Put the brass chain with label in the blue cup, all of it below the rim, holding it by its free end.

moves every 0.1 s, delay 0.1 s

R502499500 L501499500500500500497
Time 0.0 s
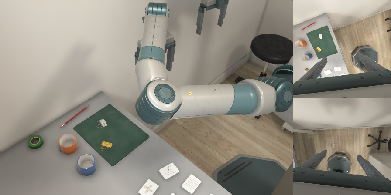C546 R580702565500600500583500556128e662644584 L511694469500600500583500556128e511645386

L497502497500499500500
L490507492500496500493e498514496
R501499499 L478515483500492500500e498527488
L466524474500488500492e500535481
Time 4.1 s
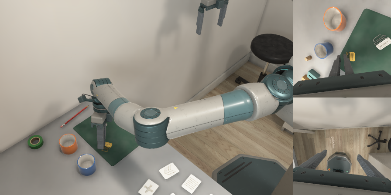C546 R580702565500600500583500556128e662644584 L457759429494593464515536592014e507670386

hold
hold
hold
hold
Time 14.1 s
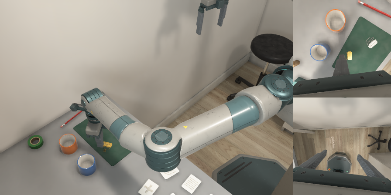C546 R580702565500600500583500556128e662644584 L456756430500600500514500599000e515674369

hold
hold
hold
hold
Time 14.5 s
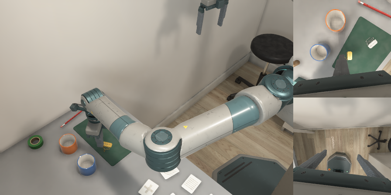C546 R580702565500600500583500556128e662644584 L456756430500600500514500599000e515674369

hold
hold
hold
hold
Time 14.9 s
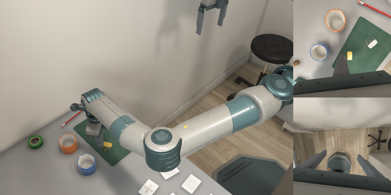C546 R580702565500600500583500556128e662644584 L456756430500600500514500599000e515674369

hold
hold
hold
hold
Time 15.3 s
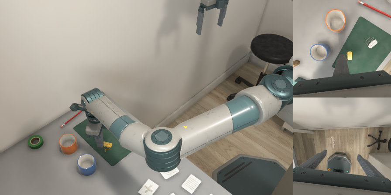C546 R580702565500600500583500556128e662644584 L456756430500600500514500599000e515674369

hold
hold
hold
hold
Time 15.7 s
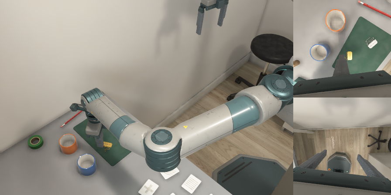C546 R580702565500600500583500556128e662644584 L456756430500600500514500599000e515674369

hold
hold
hold
hold
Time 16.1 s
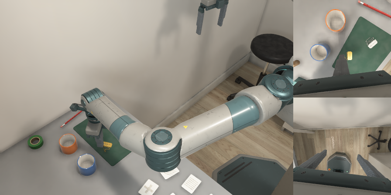C546 R580702565500600500583500556128e662644584 L456756430500600500514500599000e515674369

hold
hold
hold
hold
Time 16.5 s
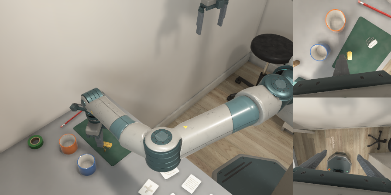C546 R580702565500600500583500556128e662644584 L456756430500600500514500599000e515674369

hold
hold
hold
L505487504
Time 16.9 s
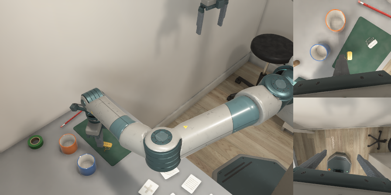C546 R580702565500600500583500556128e662644584 L456756430500600500514500599000e515674369

L508474509
L511457514
L512446515
L512440515
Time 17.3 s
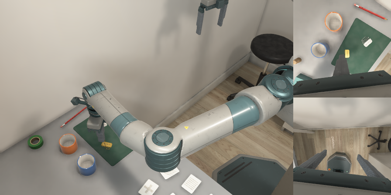C546 R580702565500600500583500556128e662644584 L458748432500600500514500599000e515674369

L512439515
L512445514
L512453514
L509460510
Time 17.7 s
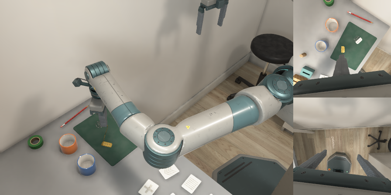C546 R580702565500600500583500556128e662644584 L462729437499600500514500599000e514672370

L506463505
L501465498
L496465493
L491465487
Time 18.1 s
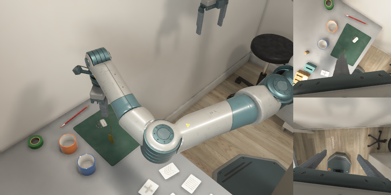C546 R580702565500600500583500556128e662644584 L463718439500600500514500599000e513670372

L487465481
L483468475
L480472469
L475478462
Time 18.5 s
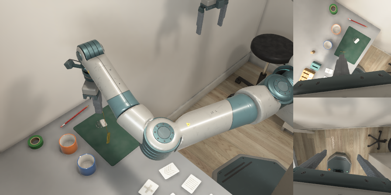C546 R580702565500600500583500556128e662644584 L458707433500600500514500599000e513668373

L472484458
L471488458
L474491461
L477494467
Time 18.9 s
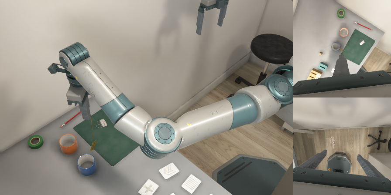C546 R580702565500600500583500556128e662644584 L449702420500600501514499599000e513668373

L482496472
L486498478
L490499483
L494499490
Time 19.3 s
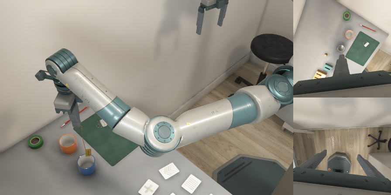C546 R580702565500600500583500556128e662644584 L443701411500600500514499599000e512667374

hold
L500498498500500500500
hold
hold
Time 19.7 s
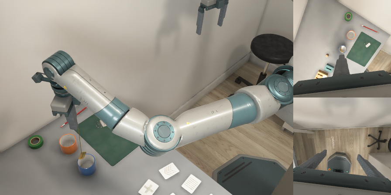C546 R580702565500600500583500556128e662644584 L441702409500600500514500599000e512667375

hold
hold
hold
hold
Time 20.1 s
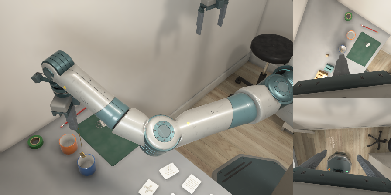C546 R580702565500600500583500556128e662644584 L441701409500600500514500599000e512667375

hold
L502499500
hold
hold
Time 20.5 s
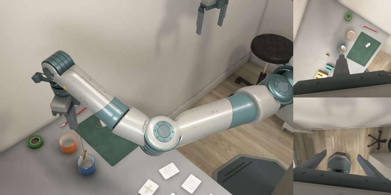C546 R580702565500600500583500556128e662644584 L441702409500600500514500599000e512667375

hold
hold
hold
hold
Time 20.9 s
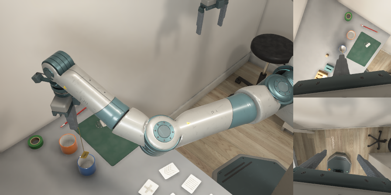C546 R580702565500600500583500556128e662644584 L441702409500600500514500599000e512667375

hold
hold
hold
hold
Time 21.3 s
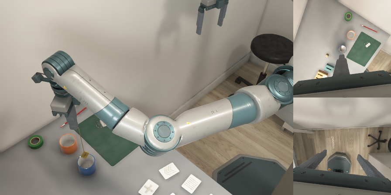C546 R580702565500600500583500556128e662644584 L441702409500600500514500599000e512667375

hold
hold
hold
hold
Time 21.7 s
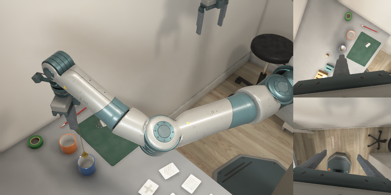C546 R580702565500600500583500556128e662644584 L441702409500600500514500599000e512667375

hold
hold
hold
hold
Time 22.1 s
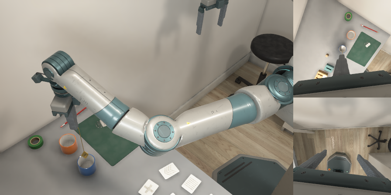C546 R580702565500600500583500556128e662644584 L441702409500600500514500599000e512667375

hold
hold
hold
hold
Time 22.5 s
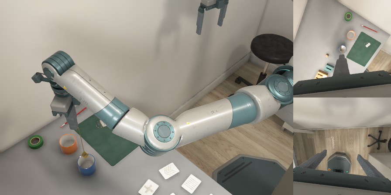C546 R580702565500600500583500556128e662644584 L441702409500600500514500599000e512667375

hold
hold
hold
hold
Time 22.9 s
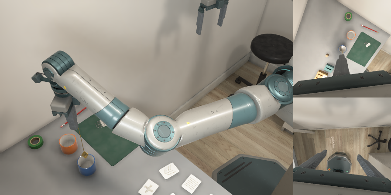C546 R580702565500600500583500556128e662644584 L441702409500600500514500599000e512667375

hold
hold
hold
hold
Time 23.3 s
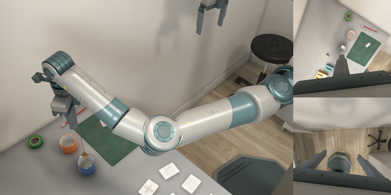C546 R580702565500600500583500556128e662644584 L441702409500600500514500599000e512667375

hold
hold
hold
hold
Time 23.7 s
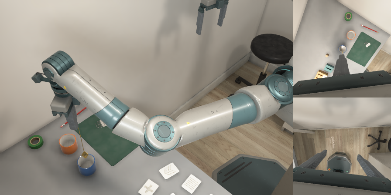C546 R580702565500600500583500556128e662644584 L441702409500600500514500599000e512667375

hold
hold
hold
hold
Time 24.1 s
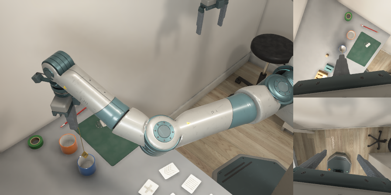C546 R580702565500600500583500556128e662644584 L441702409500600500514500599000e512667375

hold
hold
hold
hold
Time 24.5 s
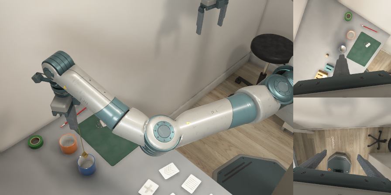C546 R580702565500600500583500556128e662644584 L441702409500600500514500599000e512667375

hold
hold
hold
hold
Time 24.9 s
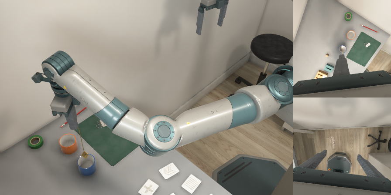C546 R580702565500600500583500556128e662644584 L441702409500600500514500599000e512667375

hold
L502499500
L502505500
L502513500
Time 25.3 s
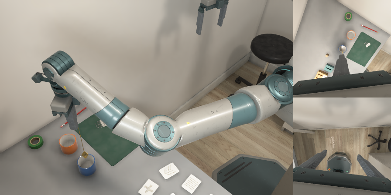C546 R580702565500600500583500556128e662644584 L441702409500600500514500599000e512667375

L501523499
L501530499
L502534499
L502535500
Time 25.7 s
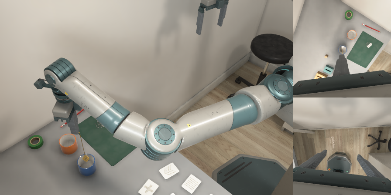C546 R580702565500600500583500556128e662644584 L441709409500600500514500599000e513668373

L502535500
L502536500
L504542499
L506549499
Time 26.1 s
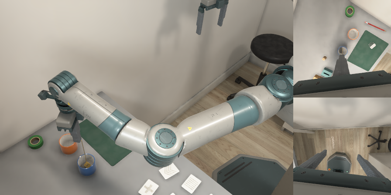C546 R580702565500600500583500556128e662644584 L441723409500600500514500599000e515671369

L508557499
L510562498
L509560499
L508554499
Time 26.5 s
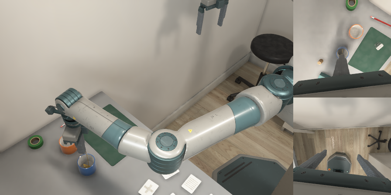C546 R580702565500600500583500556128e662644584 L443740409500600500514500599000e517673366

L505542499
L504529499
L502516500
hold
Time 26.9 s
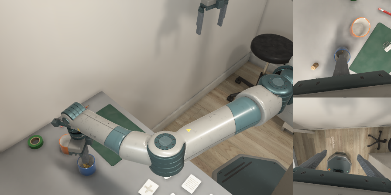C546 R580702565500600500583500556128e662644584 L444754409500600500514500599000e517674365

hold
hold
hold
hold
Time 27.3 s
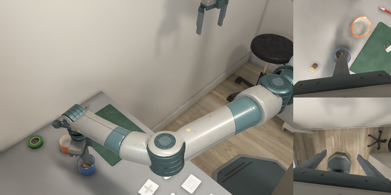C546 R580702565500600500583500556128e662644584 L445755409500600500514500599000e517674365

hold
hold
hold
hold
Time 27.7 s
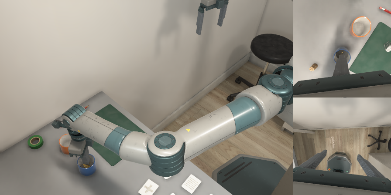C546 R580702565500600500583500556128e662644584 L445755409500600500514500599000e517674365

hold
hold
hold
hold
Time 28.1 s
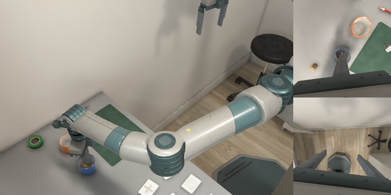C546 R580702565500600500583500556128e662644584 L445755409500600500514500599000e517674365

hold
hold
hold
hold
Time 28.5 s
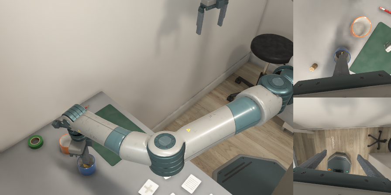C546 R580702565500600500583500556128e662644584 L445755409500600500514500599000e517674365

L502498499500500500514
hold
hold
L501499500
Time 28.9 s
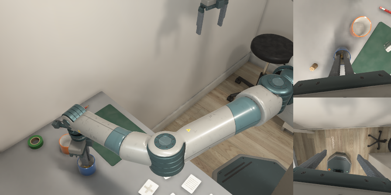C546 R580702565500600500583500556128e662644584 L445755409500600500514500599014e517674365

L501497500
L501491500
L501482500
L501467500
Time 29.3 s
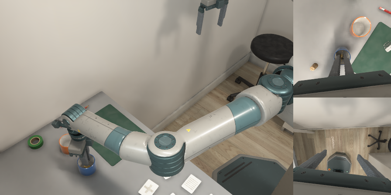C546 R580702565500600500583500556128e662644584 L445754409500600500514500599014e517674365

L502455500
L502446500
L502445500500500500540
L501452500500500500540
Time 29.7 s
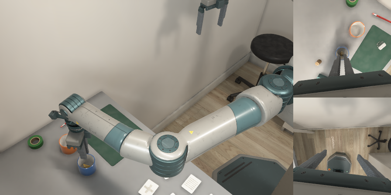C546 R580702565500600500583500556128e662644584 L445741409500600500514499599015e518673364

L501463500499500500535
L501477500
hold
hold
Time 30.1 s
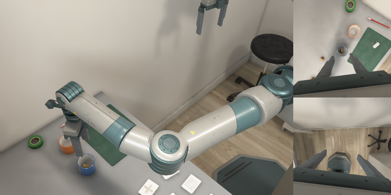C546 R580702565500600500583500556128e662644584 L445729409500600500514500599064e518672365

hold
hold
hold
hold
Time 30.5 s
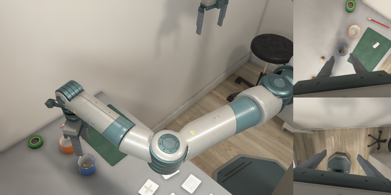C546 R580702565500600500583500556128e662644584 L445729409500600500514500599064e517672365

hold
hold
hold
hold
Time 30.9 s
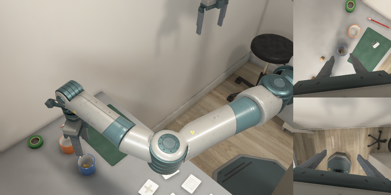C546 R580702565500600500583500556128e662644584 L445729409500600500514500599064e517672365

done
